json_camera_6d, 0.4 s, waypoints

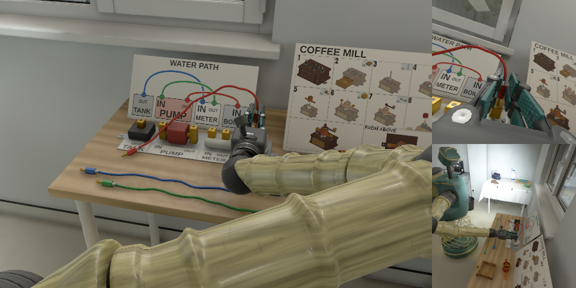R 106 -76 1014, 22 -63 75, 97 13 -18, 14. Camera 619, 1 -83 -55
{"arm": {"position": [0.106, -0.076, 1.014], "rotation": [-0.017, -0.767, -0.641, 0.975, 0.130, -0.181], "gripper": 0.014}}

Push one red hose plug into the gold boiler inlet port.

{"arm": {"position": [0.104, -0.068, 1.012], "rotation": [-0.007, -0.784, -0.621, 0.975, 0.132, -0.177], "gripper": 0.000}}
